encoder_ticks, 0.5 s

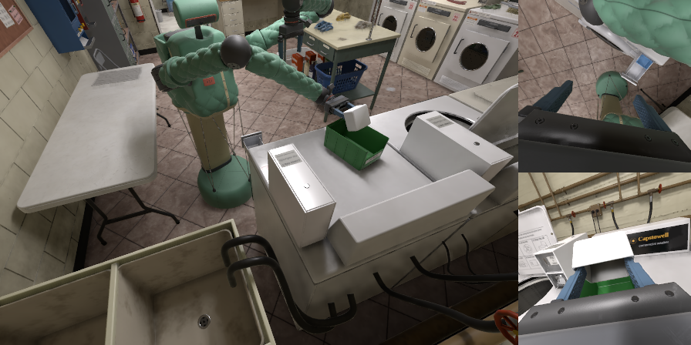R joints 116 -13 -128 86 -147 84 -54, 887 286 1102, 99 -10 -2, -10 -99 0, 69. L joints 131 58 -95 126 -56 101 -110, 518 245 1288, 0 0 -100, 0 -100 0, 110. Torso joints 633. Camera 1364 -596 1713, -56 40 -73, 62 78 -5
3369,1906,595,3023,370,3004,1439,69,3535,2712,967,3482,1416,3199,799,110,633

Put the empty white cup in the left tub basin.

3416,2011,621,3152,432,2997,1428,72,3535,2713,967,3482,1416,3200,800,110,633
